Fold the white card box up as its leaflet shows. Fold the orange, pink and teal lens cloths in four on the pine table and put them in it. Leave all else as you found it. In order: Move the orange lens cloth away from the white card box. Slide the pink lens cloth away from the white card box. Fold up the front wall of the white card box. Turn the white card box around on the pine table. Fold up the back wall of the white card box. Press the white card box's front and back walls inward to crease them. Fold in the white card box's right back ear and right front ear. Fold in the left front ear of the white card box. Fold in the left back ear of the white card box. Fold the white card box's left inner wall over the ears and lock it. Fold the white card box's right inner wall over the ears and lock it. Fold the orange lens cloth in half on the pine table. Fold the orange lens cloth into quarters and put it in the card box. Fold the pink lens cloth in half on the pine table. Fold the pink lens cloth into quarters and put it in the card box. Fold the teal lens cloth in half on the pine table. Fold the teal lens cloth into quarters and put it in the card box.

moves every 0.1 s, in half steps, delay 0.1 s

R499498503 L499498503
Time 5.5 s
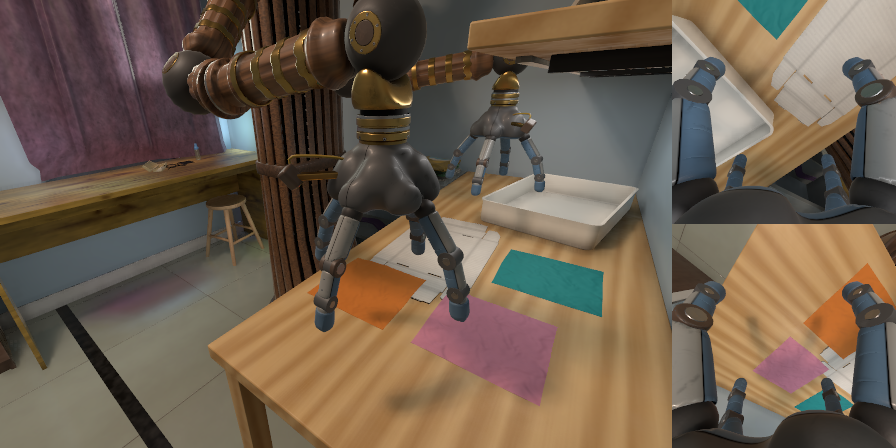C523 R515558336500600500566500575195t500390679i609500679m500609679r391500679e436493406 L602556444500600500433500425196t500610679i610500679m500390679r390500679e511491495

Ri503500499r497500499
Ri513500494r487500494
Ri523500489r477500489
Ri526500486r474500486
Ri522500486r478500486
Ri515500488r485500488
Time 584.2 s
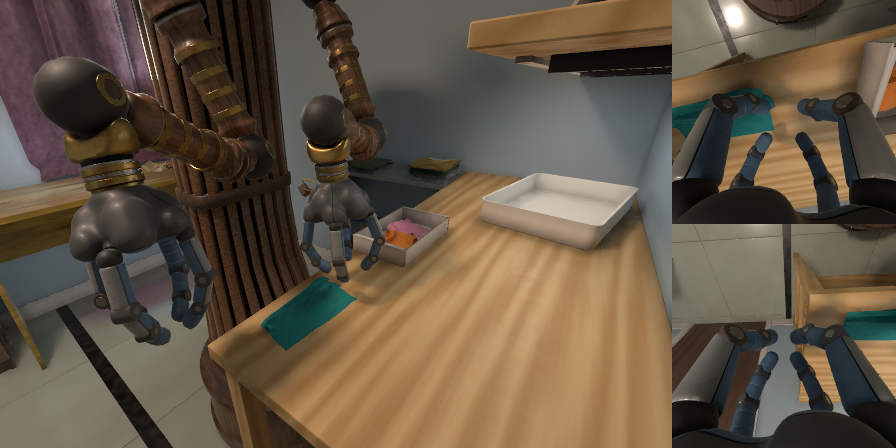C523 R443567326517597484598484509032t500474679i526500678m500526679r474500679e448535433 L504582383509600500511499599060t500540679i539500679m500461679r461500679e525531482

R491496474 L514512492505504502500
R492496475497500499500 L513512494505504502500
R492496477497500497500 L511512495505504502500
R492498482 L509508496
R496498491 L504504498501502502500
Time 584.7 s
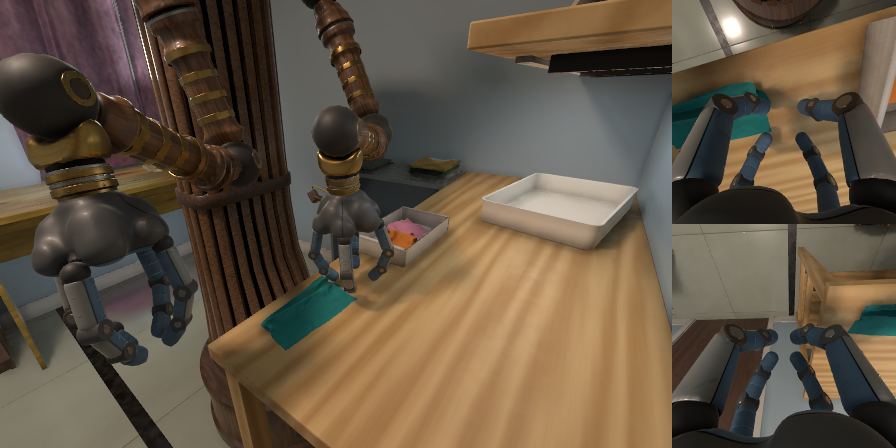C523 R441567319519597483598483509032t500474679i526500678m500526679r474500679e441537426 L508585381508600505514494599060t500540679i539500679m500461679r461500679e528528478

hold
hold
hold
hold
hold
L501502502
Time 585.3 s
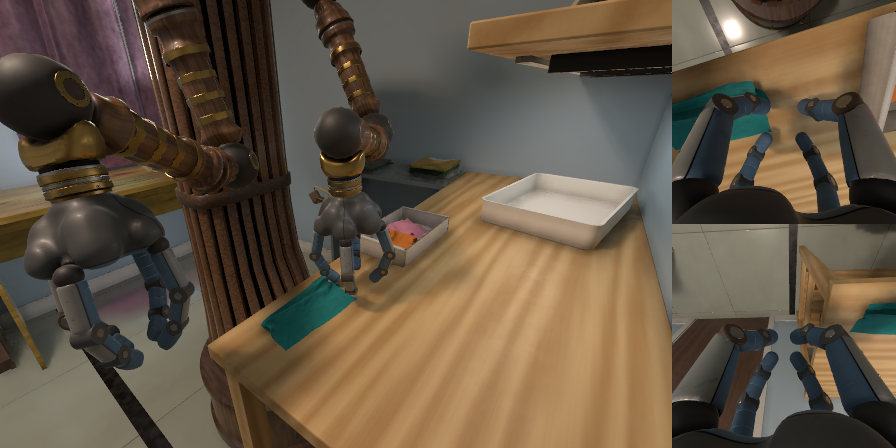C523 R441567318519597483598482509032t500474679i526500678m500526679r474500679e441538426 L508586380507600505515494599060t500540679i539500679m500461679r461500679e528528478

L501504502
L500504504
L500504504500502500500
L500506504
L500506504
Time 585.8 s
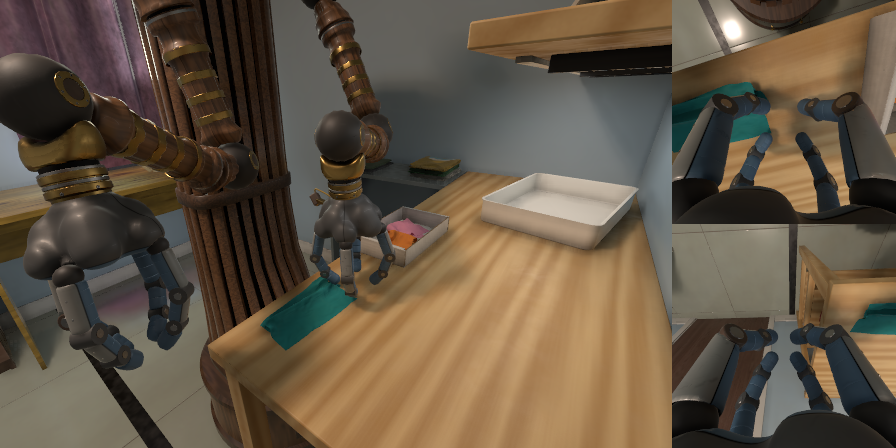C523 R441567318519597483598482509032t500474679i526500678m500526679r474500679e441538426 L508587381507600505516494599060t500540679i539500679m500461679r461500679e528528478

L499504503
L499504503
L499502503501502502500
hold
L501498502500500500500
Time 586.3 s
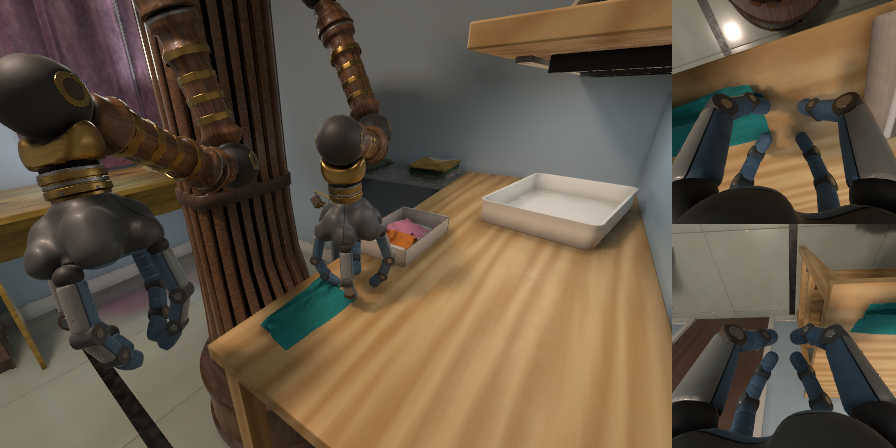C523 R441567318519597483598482509032t500474679i526500678m500526679r474500679e441538426 L508588381507600505516494598060t500540679i539500679m500461679r461500679e528528478

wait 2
L499502503
L500504504
L502508504
hold
Lm500499501
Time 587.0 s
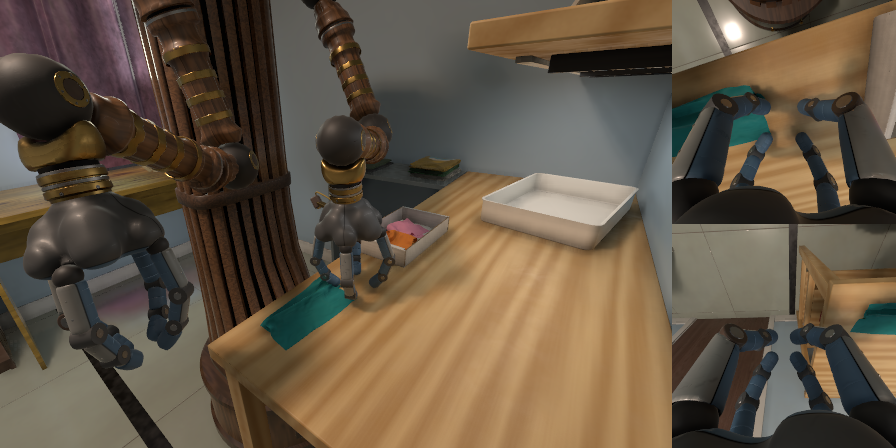C523 R441567318519597483598482509032t500474679i526500678m500526679r474500679e441537426 L508589381506600505516494599059t500540679i539500678m500461678r461500679e528529478

Li501500501
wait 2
Lm500498502
Li502500502
hold
L500508504i502499502
hold
Lm500497502
Lt500497500i498499501m500501501r504500500
L503508501501504497500t500491500i492500500m500508500r509500499
L504508498501508497500t500488500i488500500m500512500r513500500
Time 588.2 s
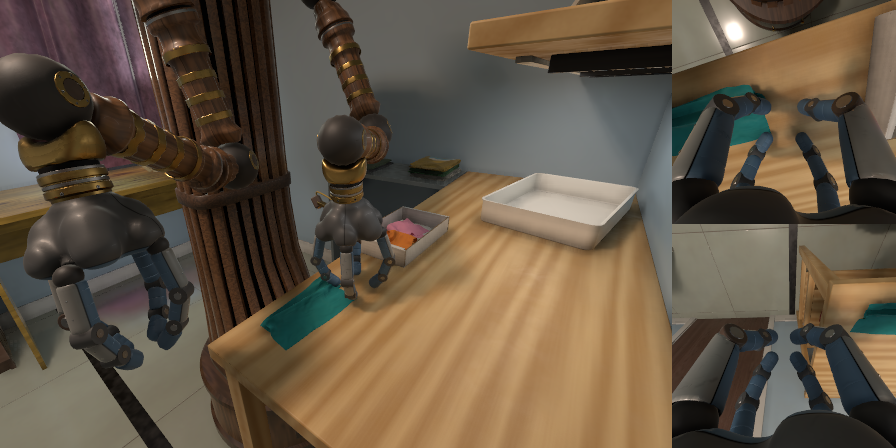C523 R441567318519597483598482509032t500474679i526500678m500526679r474500679e441538426 L508589381506600504517495598056t500538679i538500679m500462679r462500679e528529478

L504508498503510497500t500488500i488500500m500512500r513500500
L503506497503512497500t500488500i489500500m500511500r512500500
L503506497502512499500t500494499i495499500m500505500r506500499
L503506497500514500500t500496498i495499498m500505498r507500497
L501504497500512500500t500492496i490499495m500510495r513500494
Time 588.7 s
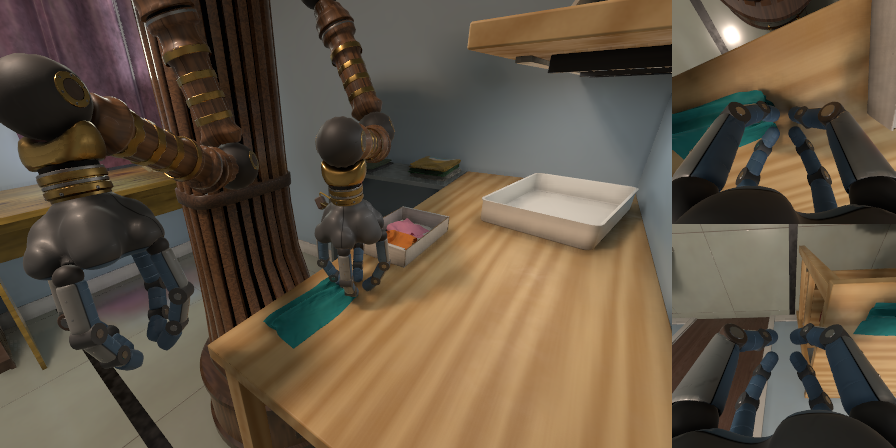C523 R441567318519597483598482509032t500474679i526500678m500526679r474500679e441538426 L508589379507600504527494596023t500521679i521501678m500479678r478500679e529527476

L501504497502510499500t500488494i485499492m500515492r518500491
L500500496499512498500
L500498496499512498500i492500496m500508496r508500495
L501498497500514500500t500505505i510499506m500494506r492500506
L500500496500516500500
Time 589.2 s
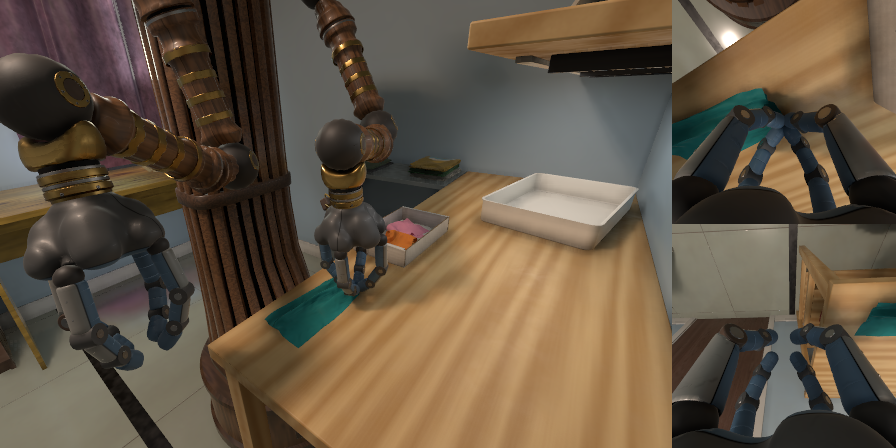C523 R441567318519597483598482509032t500474679i526500678m500526679r474500679e441538426 L509590377508600504538493592006t500513674i512501673m499488673r490500673e531526475

L502500495500518500500t500505503i506499504m500494504r494500504
L500502496500520500500t500496498i495500498m500503498r506500497
L501506497500520500500t500491495i488500495m500509495r513500493
L501508497500520500500t500501501i501499503m500497503r498500501
Li506499505m500493505
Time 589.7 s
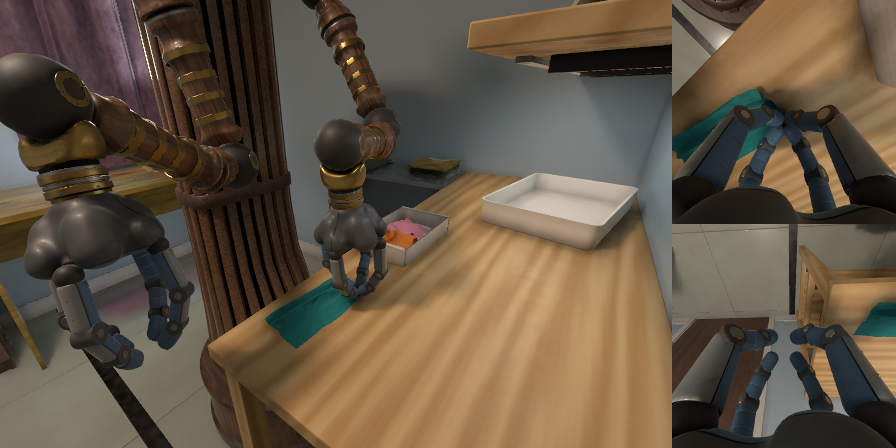C523 R441567318519597483598482509032t500474679i526500678m500526679r474500679e441538426 L509590375509600503554493584005t500513676i511500675m500489675r489500675e533524473

L500506500498504501500t500506503i508499505m500491506
L499508503t500505503i509499505m500491506
Li509498505m500490506r496499502
Li510498505m500489505
Lt500504502i511498505m499488505
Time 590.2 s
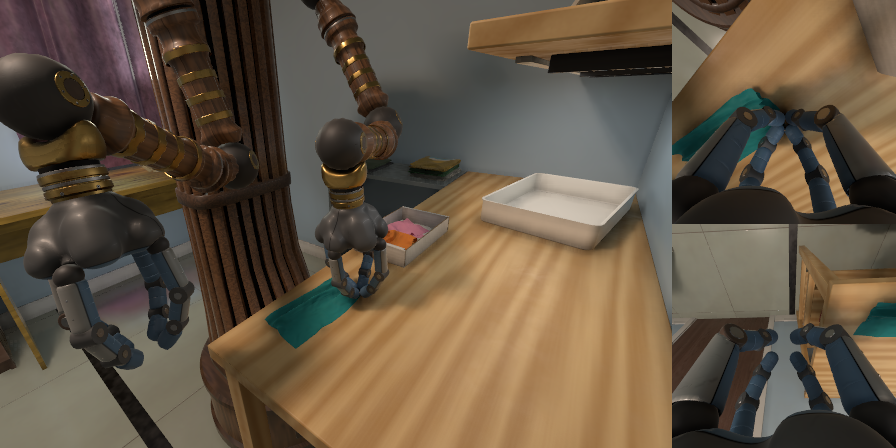C523 R441567318519597483598482509032t500474679i526500678m500526679r474500679e441537426 L509589375509600502557494582011t500517679i513501677m500487677r483500679e534524473

Lm499487506
Li512497506m499487506
L499498503t500506501i515497505m499484506r495500501
L499496503t500512501i522497505m499477506r489500501
L498496505t500508500i521499504m500479504r492500500
L499490507499498503500t500503499i516500502m500482502r496500499
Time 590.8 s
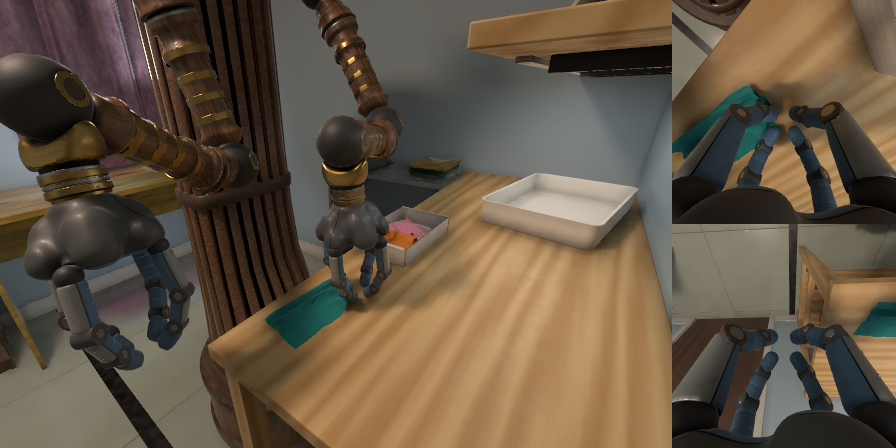C523 R441567318519597483598482509032t500474679i526500678m500526679r474500679e441538426 L509588375509600502557494582037t500527680i530498681m499471681r475500679e534524473

L499484509498498505500t500498499
L505478511494498507500t500498499i497501498m500501499
L509478516493496509500i490502497m500511497
L511478519494496511500i489502497m500513497
L511478521494496511500i492501498
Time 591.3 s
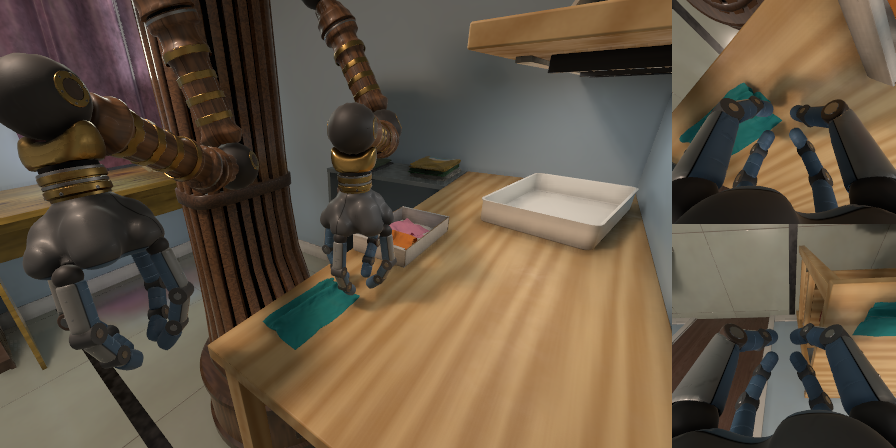C523 R441567318519597483598482509032t500474679i526500678m500526679r474500679e441538426 L511583378501600497555502584037t500526679i530500680m500470680r474500678e534527480

L514478522492496512500
L512478523494498511500
L512476523495500509500
L512474523495500504500
L510474524495502504500
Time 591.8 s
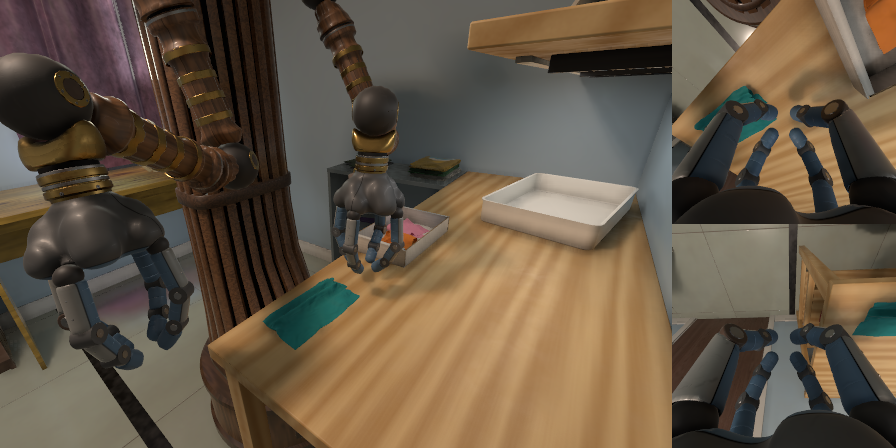C523 R441567318519597483598482509032t500474679i526500678m500526679r474500679e440538426 L514577383492599491553512584032t500526679i526500679m500474679r474500678e532531490

L508474525
L510476524496502502500
L510478522496502502500
L506480519497502503500
L505484517e505500511
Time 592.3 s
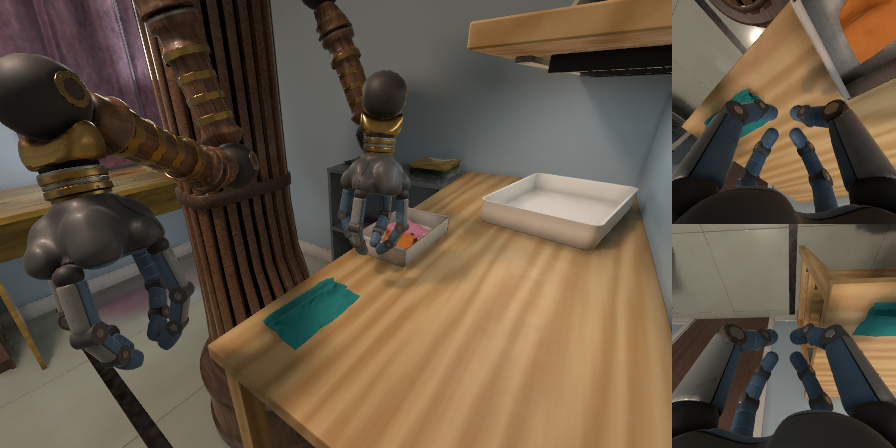C523 R441567318519597483598482509032t500474679i526500678m500526679r474500679e440538426 L516570388489599487554517583032t500526679i526500679m500474679r474500678e529533496

L503492512
hold
hold
L496500500500494500500t500503500i503500500m500497500r497500500
L491504499502488499500
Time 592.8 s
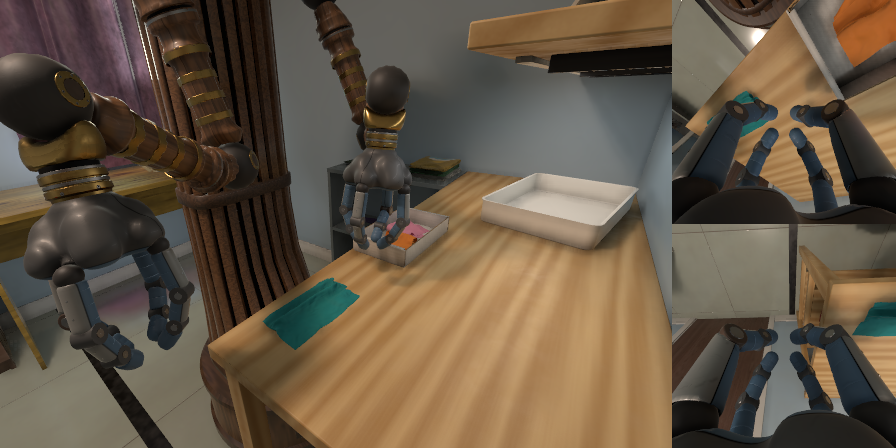C523 R441567318519597483598482509032t500474679i526500678m500526679r474500679e441537426 L517570389489599487553517583033t500526679i526500679m500474679r474500678e529533497

L488506498503484497500
L487508499505480496500
L485508500506478498500
L486508497506478498500
L486510497505476496500
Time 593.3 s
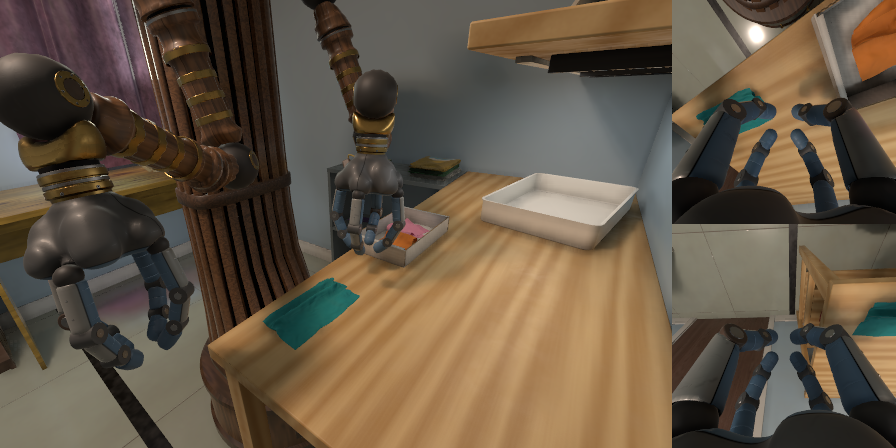C523 R441567318519597483598482509032t500474679i526500678m500526679r474500679e441537426 L513572388493599490536511592038t500529679i529500679m500471679r472500678e526534494

L484510498505474496500
L481510497505472496500
L483510496507472495500
L483510496507472495500
L483510496506472498500
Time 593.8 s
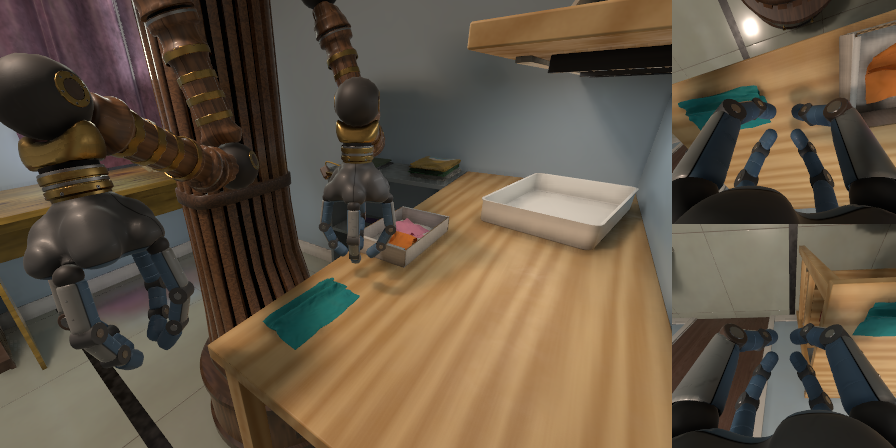C523 R441567318519597483598482509032t500474679i526500678m500526679r474500679e441537426 L509575387500600495511505599038t500529679i529500679m500471679r472500678e524533490

L483512496506472498500
L481510497505474496500
L484508498505476496500
L484508498505476496500
L487508499504478498500
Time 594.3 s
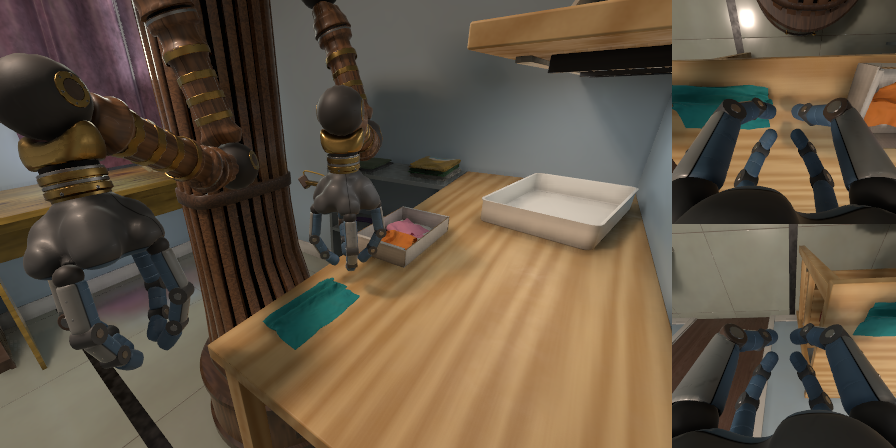C523 R441567318519597483598482509032t500474679i526500678m500526679r474500679e441537426 L505578386504600501486499599038t500529679i529500679m500471679r471500678e522533484

L487508499504480498500
L491506499504482498500
L491506499503486497500
hold
L498498501500498500500
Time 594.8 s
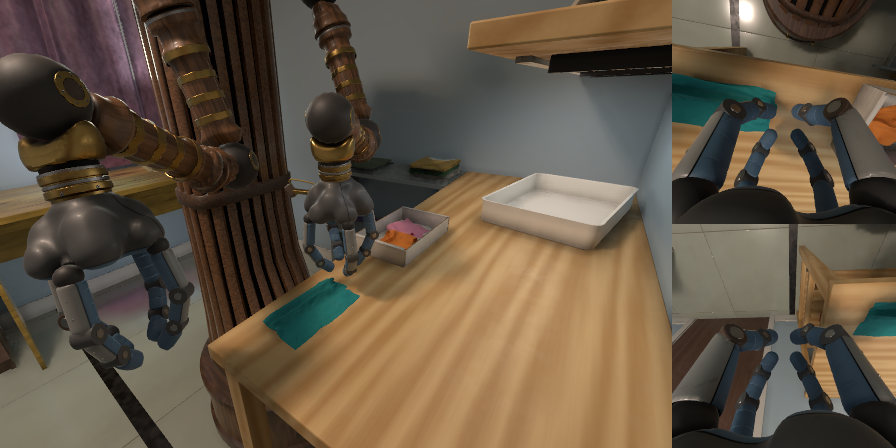C523 R441567318519597483598482509032t500474679i526500678m500526679r474500679e441537426 L502580385505600505472497596038t500529679i529500679m500471679r471500678e520532481

hold
hold
L500500504
hold
hold
L497498503500498500500
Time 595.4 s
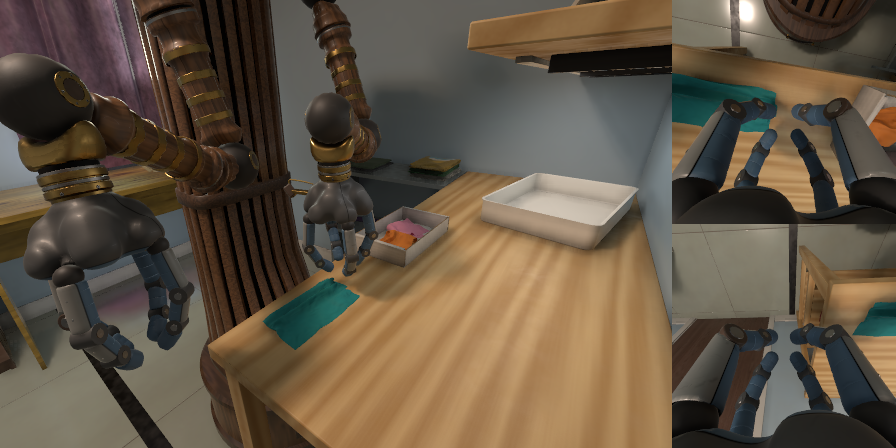C523 R441567318519597483598482509032t500474679i526500678m500526679r474500679e441537426 L502580385505600505472496596038t500529679i529500679m500471679r471500678e520532481

L496500506502496499500
L494502507503496501500
L494502507503496501500
L495504509502494499500
L495506509502494499500
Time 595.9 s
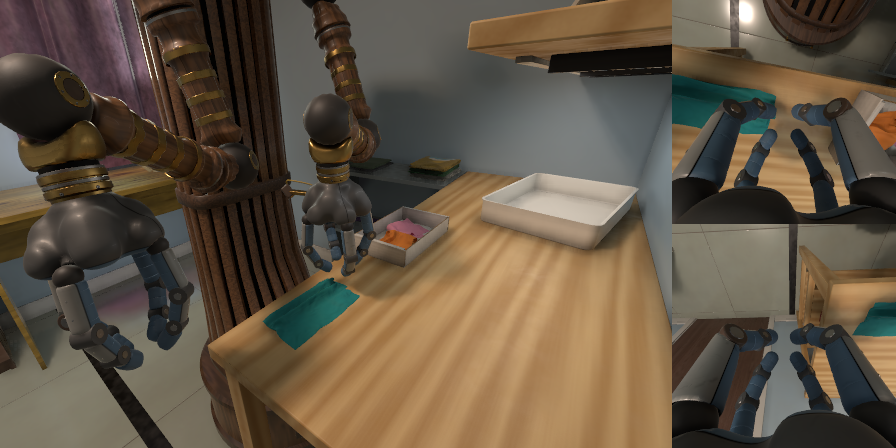C523 R441567318519597483598482509032t500474679i526500678m500526679r474500679e441537426 L501581386504600507469495595038t500529679i529500679m500471679r471500678e519532481

L494506507503494501500
L494508507503494501500
L496510506504494498500
L497510503504494498500
L501510502
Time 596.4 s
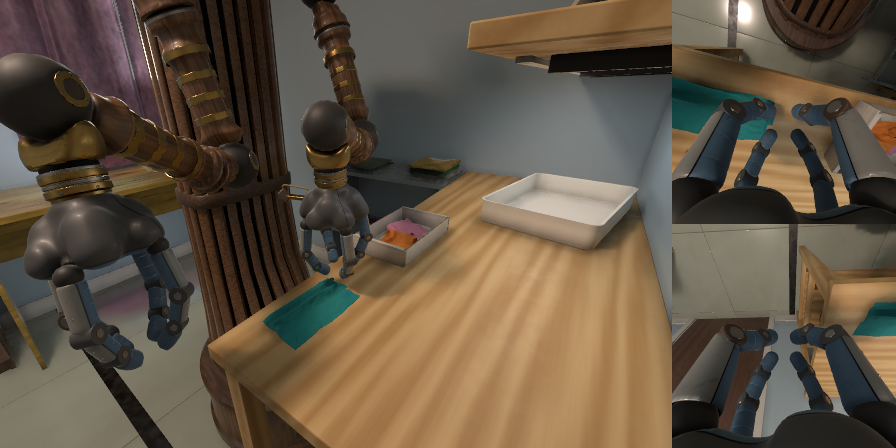C523 R441567318519597483598482509032t500474679i526500678m500526679r474500679e441537426 L500583388504599510463492593038t500529679i529500679m500471679r471500678e519532480

L501510502500498500500
L499512503
L499514503
L499512503e506498499
L499508503
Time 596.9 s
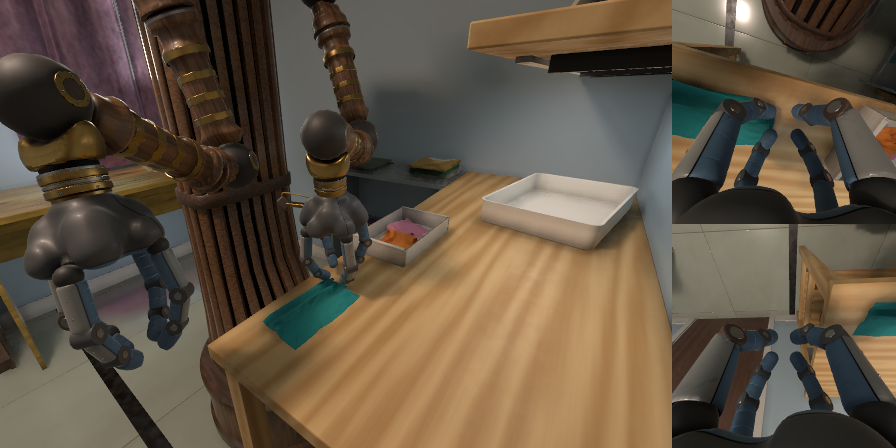C523 R441567318519597483598482509032t500474679i526500678m500526679r474500679e441537426 L500587388504599511461491592038t500529679i529500679m500471679r471500678e518532481

hold
hold
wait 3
L502498504
hold
hold
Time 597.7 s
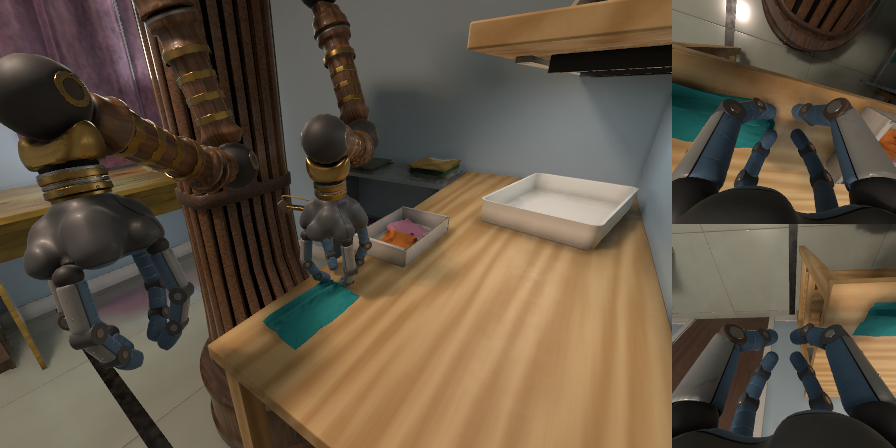C523 R441567318519597483598482509032t500474679i526500678m500526679r474500679e441537426 L500588388504599511462491592038t500529679i529500679m500471679r471500678e519532481

hold
L498500501
hold
L498500501
L498502501
hold
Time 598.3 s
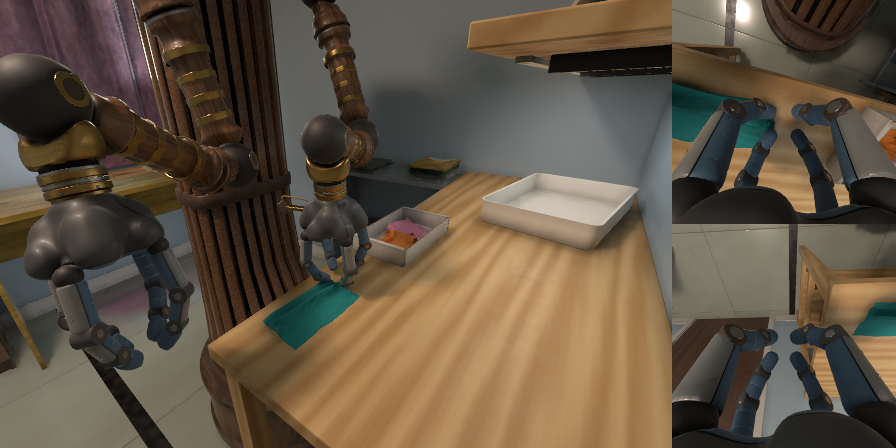C523 R441567318519597483598482509032t500474679i526500678m500526679r474500679e441537426 L499588387504599511462491592038t500529679i529500679m500471679r471500678e519532481

hold
hold
L502500504
L500504504
L500506504
L500508504m501500500
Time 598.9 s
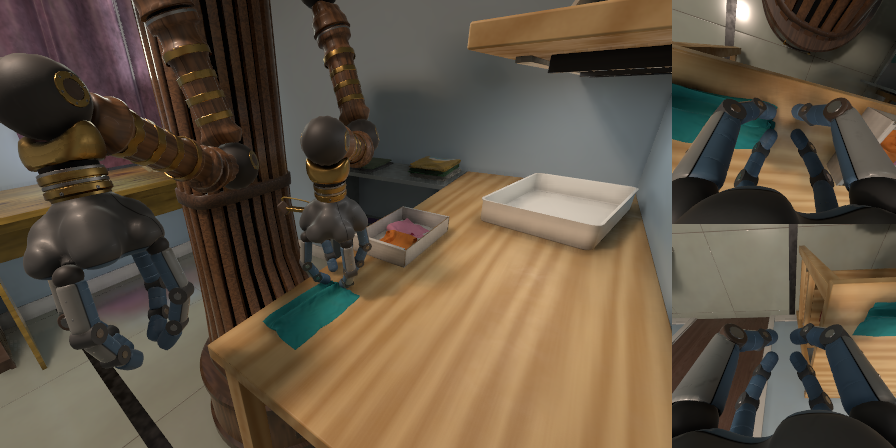C523 R441567318519597483598482509032t500474679i526500678m500526679r474500679e441537426 L500589387504599511462492592037t500529679i528500678m499472678r471500678e518532481

L500508504
Lm501499501
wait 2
Li502499502
Li502498502m501498501
Li503498502m501497502
Lm502497502
L500506504i504498502
hold
Li504498502
L500506504t500506500i511498502m502490502r494500500
L502506506503504501500t500511500i518498502m502483501r488500500
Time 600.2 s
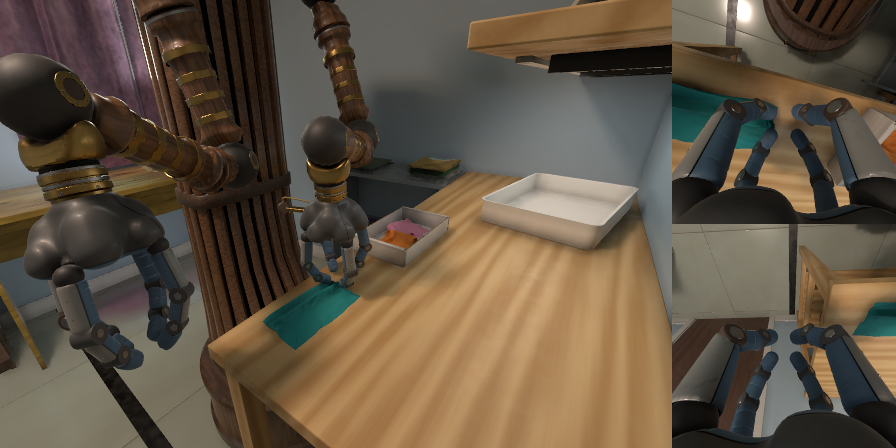C523 R441567318519597483598482509032t500474679i526500678m500526679r474500679e441537426 L500589387504599510462492592038t500530679i528500678m500472678r471500678e518532481

L504506505502506499500t500516500i526498501m501474501r484500500
L506506504500506500500t500514500i529499501m500471501r486500500
L506506504500506500500i526499501m499475501
L506506504502506499500i521501502m498479502
L506506504502506499500m498484502
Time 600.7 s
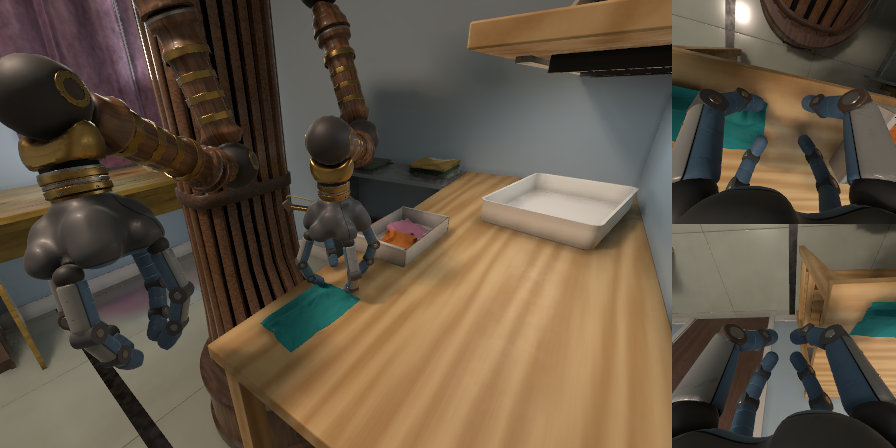C523 R441567318519597483598482509032t500474679i526500678m500526679r474500679e441537426 L501589388504599510467492594080t500548679i553498677m502448677r453500678e519532482

L506508504502504499500i511501503m497489503
L506508504504504498500i507501503m497493503
L506508504504504498500i504501503m497495503
L506508504504504498500i501501503m497497503
L507508506503504497500i498501503m497499503
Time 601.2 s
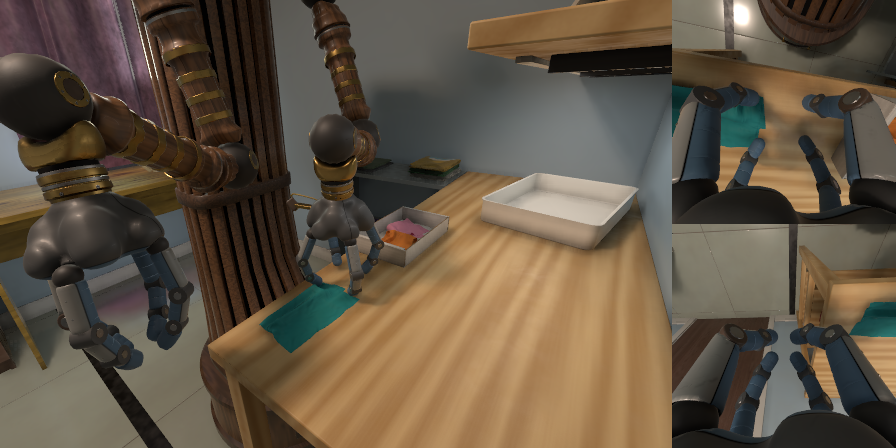C523 R441567318519597483598482509032t500474679i526500678m500526679r474500679e440537426 L503588387504600509471492596084t500548679i559499679m501444679r453500678e520532482

L508508508503504497500i496501502m497500502
L508510508i493501502m497502502
Li491501500m497503501
L505510507505500496500i491501500m496504501
L503508507i492500499m496505500
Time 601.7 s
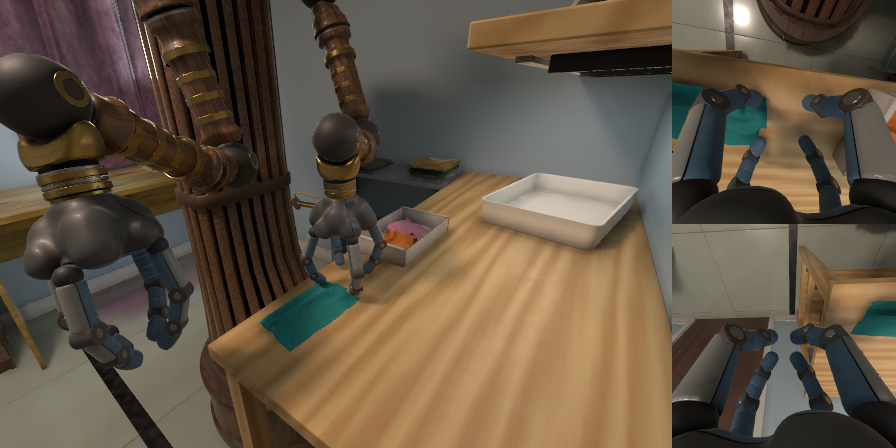C523 R441567318519597483598482509032t500474679i526500678m500526679r474500679e441537426 L504588387504600508474493596082t500548679i551501681m501447680r453500678e520532483

Li494500499m496505500
Li496499499m497504499
Lm497504499
Lm498504499
Lm499503500
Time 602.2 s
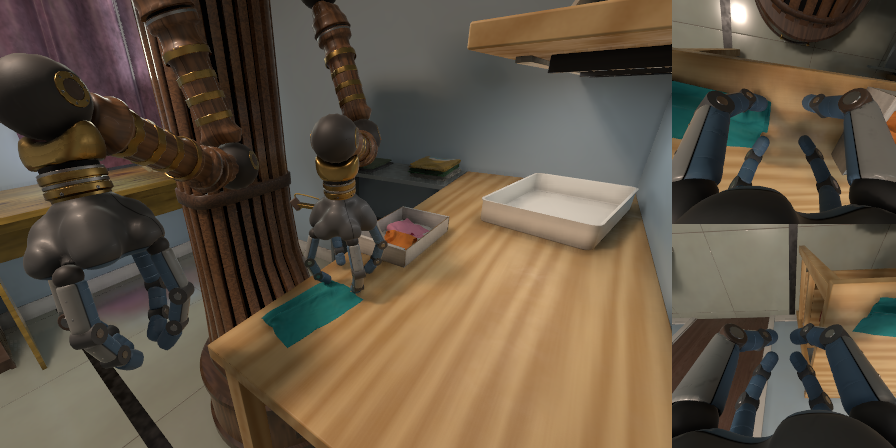C523 R441567318519597483598482509032t500474679i526500678m500526679r474500679e441537426 L504588388505599509473492596076t500548679i545500679m498452679r453500678e520532483

L499494503500500500500t500505500i507500500m500496500r494500500
L500488504502500499500t500511500i515500500m501488500r488500500
L500484504t500515500i519500500m502483500r484500501
L498482501500496500500t500517500i519500500m502481500r482500501
L497480497498492501500r487500500
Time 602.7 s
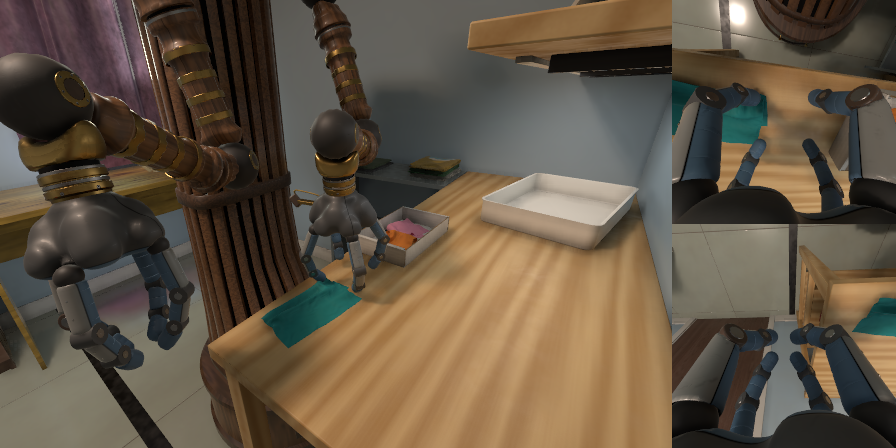C523 R441567318519597483598482509032t500474679i526500678m500526679r474500679e441537426 L504585388505599510472492596106t500563679i563500679m499438679r438500679e521532482

L492480492498490501500
L489480485496488500500
L487482480496486500500
L483484475496486500500
L482488473496486500500
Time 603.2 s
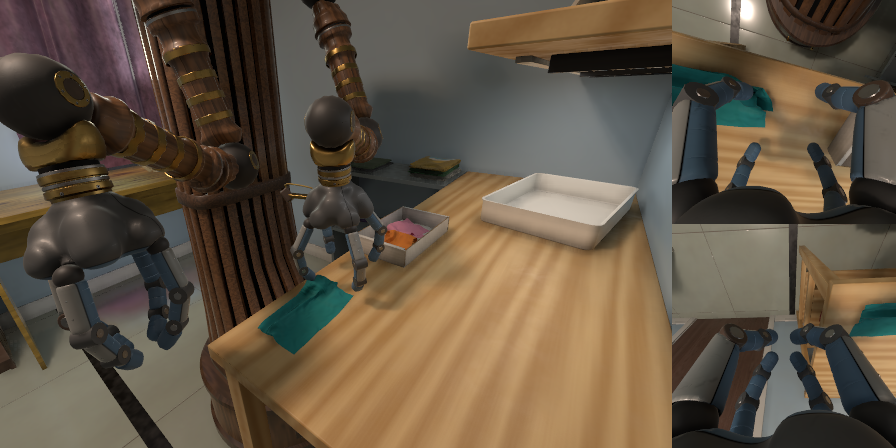C523 R441567318519597483598482509032t500474679i526500678m500526679r474500679e441537426 L501580383504600508461495592120t500570679i569500679m500430679r430500679e521530477

L480490474496486500500
L483490475496486502500
L483492477496486502500
L483492475496484502500
L482492473496484502500
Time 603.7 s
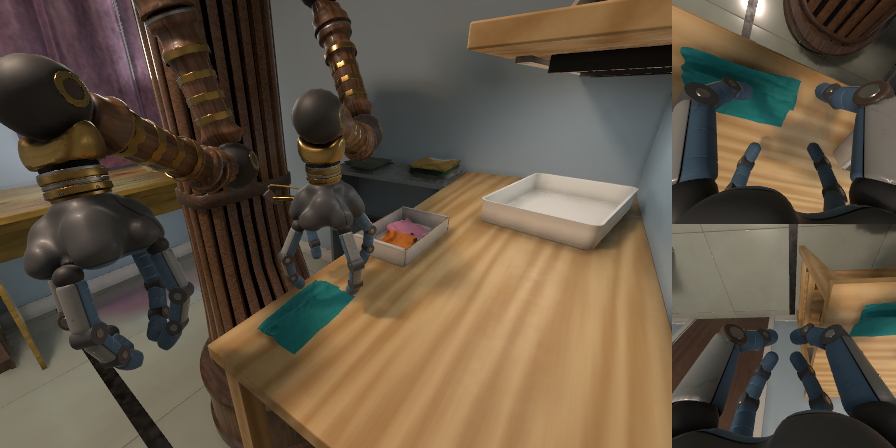C523 R441567318519597483598482509032t500474679i526500678m500526679r474500679e441537426 L496578375503600505448497586120t500570679i569500679m500430679r430500679e520528470

L482492473496486502500
L483494477496488502500
L485496476496488502500
L483496477496488502500
L484496479496488502500
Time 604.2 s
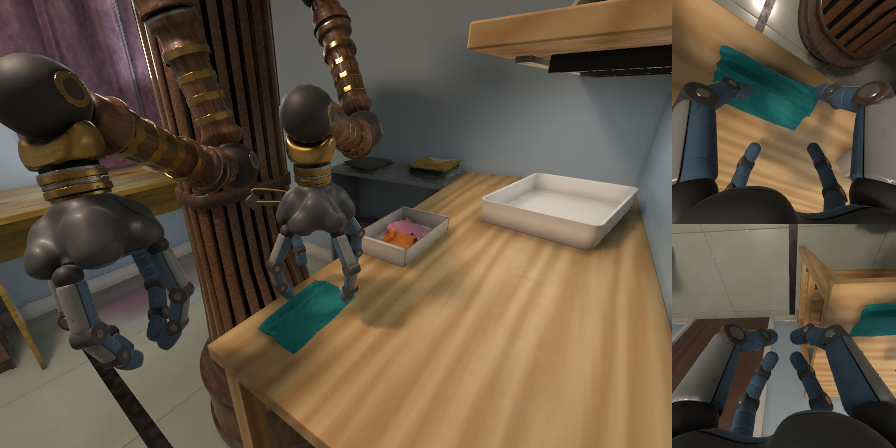C523 R441567318519597483598482509032t500474679i526500678m500526679r474500679e441537426 L491577367501600503438498578120t500570679i569500679m500430679r430500679e518525464

L488496481496490502500
L488498483498492501500
L493500488498494501500
hold
L499498503
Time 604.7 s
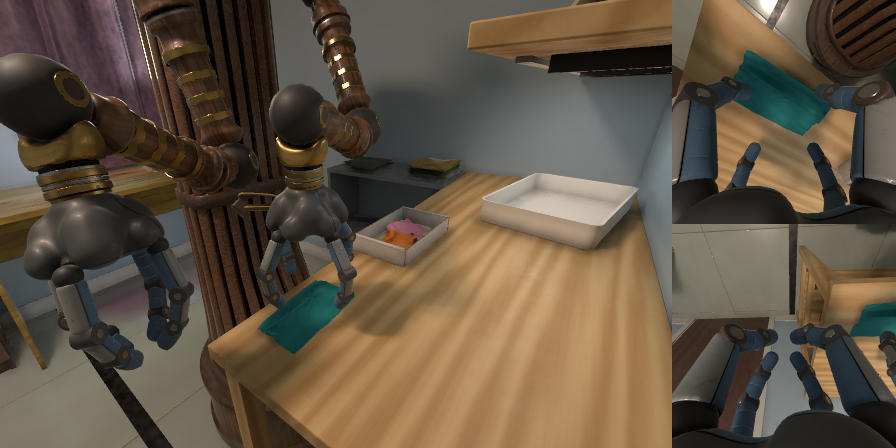C523 R441567318519597483598482509032t500474679i526500678m500526679r474500679e441537426 L488577363500600502433498574120t500570679i569500679m500430679r430500679e517523460

hold
hold
Lt500502500i504500500m500498500r496500501
Lt500512503i518500501m500488502r483500501
Lt500522503i549500495m500474502r452500495
Lt500530501i562500485m500469500r438500485
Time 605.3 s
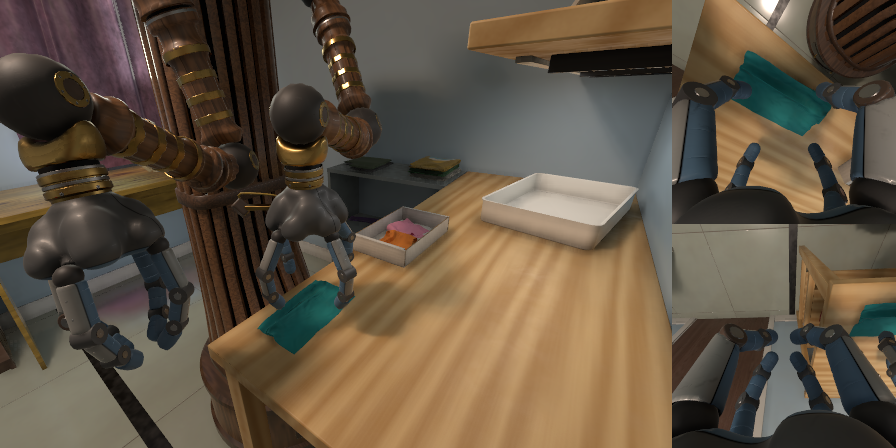C523 R441567318519597483598482509032t500474679i526500678m500526679r474500679e441537426 L488577363500600502433499574134t500577681i580500680m500423680r420500680e517523461

Lt500526498i550500482m500472498r450500482
Li525500487
Lt500510497i512500491r487500491
Li509500493r492500494
Lt500502500r494500495
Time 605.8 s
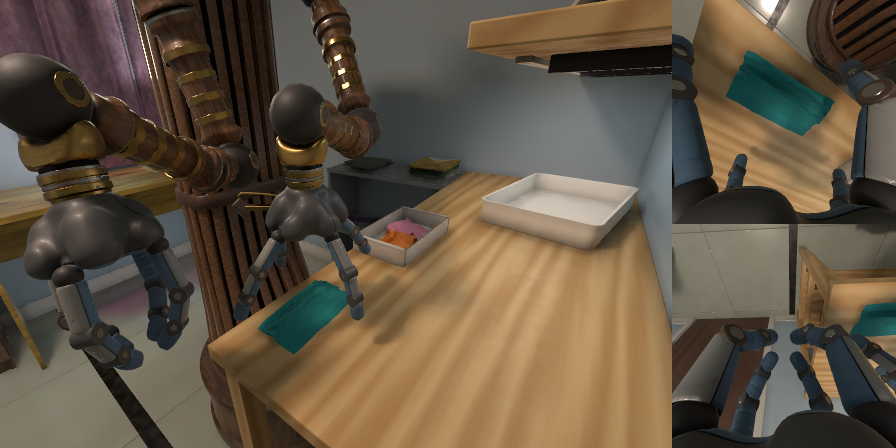C523 R441567318519597483598482509032t500474679i526500678m500526679r474500679e441537426 L488577363500600502433499574196t500609679i640500662m500390679r358500661e517523461

Lr497500497
Lt500490501m500506500
Lt500487500m500511500
L501498502500498500500m500511499
Lt500493499m500510499
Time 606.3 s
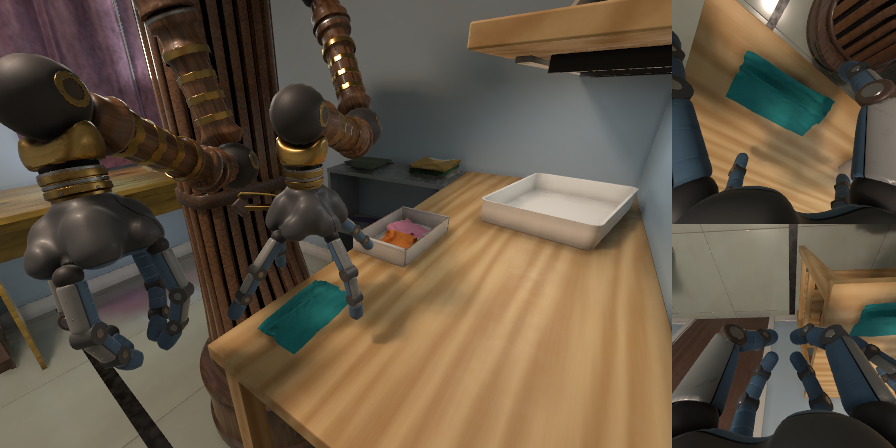C523 R441567318519597483598482509032t500474679i526500678m500526679r474500679e441537426 L488577363500600502433499574181t500600679i646500658m500399680r354500657e517523460

L499500503500498500500t500495500m500511500
Lt500495500m500512500
L499498503497498499500t500494500m500512500
Lt500493500m500512500
L500500504500498500500t500492500m500512500
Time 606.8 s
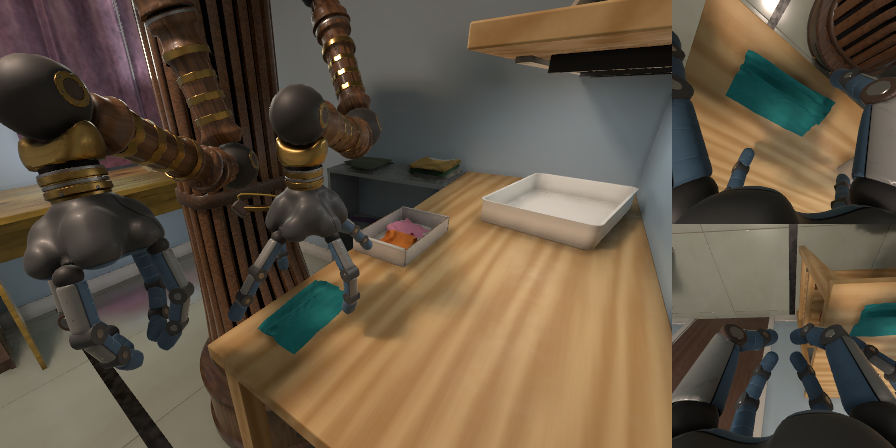C523 R441567318519597483598482509032t500474679i526500678m500526679r474500679e441537426 L488577363500600501431499572155t500590679i646500658m500416679r354500657e517524461

L499500503500496500500t500492500m500512500
Lt500492500m500512500
L499498503500498500500t500492500m500512500
L500500504500498500500t500492500m500512500
L499500503498496501500t500492500m500512500
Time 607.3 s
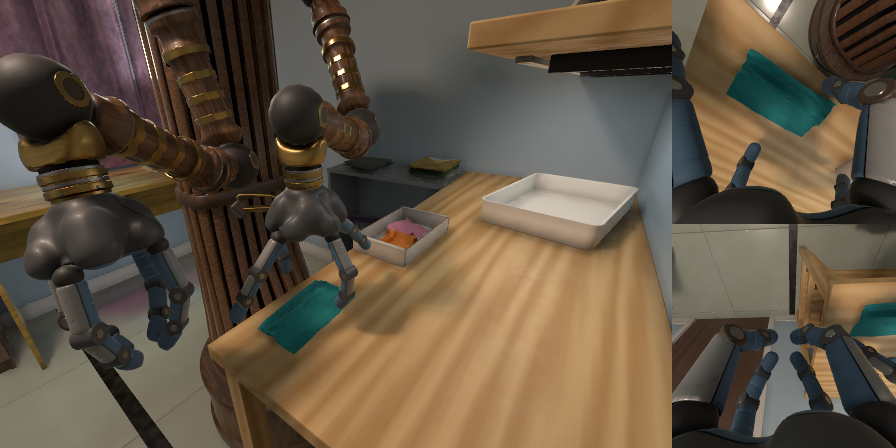C523 R441567318519597483598482509032t500474679i526500678m500526679r474500679e441537426 L488577363500600501429499571124t500578679i646500658m500434679r354500657e517524461

Lt500492500m500512500
L501498502500498500500t500489500m500512500
L501500502500496500500t500488500m500512500
Lt500488500m500512500
L499500503500498500500t500487500m500512500
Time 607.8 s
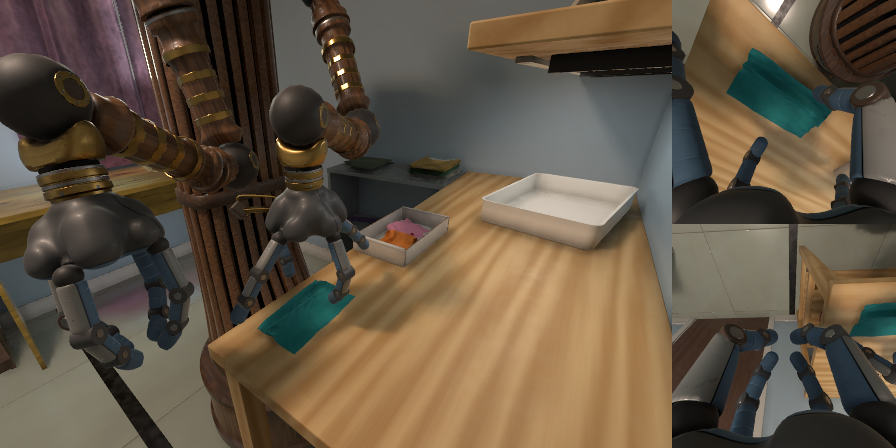C523 R441567318519597483598482509032t500474679i526500678m500526679r474500679e441537426 L488578363500600501427499568091t500562679i646500658m500452679r354500657e516524461

L499500503500496500500t500487500m500505500e506498498
Lt500487500m500506500e506498499
L499500503498496501500t500487500
L499500503t500498499m500504499
L499502503499498498500t500495498i497500503m500510497r503500503
